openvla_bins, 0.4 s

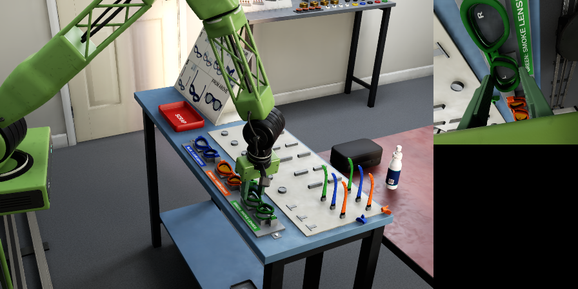R 101 143 1417, -8 77 64, -91 20 -36, 43. Base. Camera 1705, 1 -87 -49

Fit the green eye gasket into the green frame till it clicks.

128 135 132 128 128 128 82 128 128 128
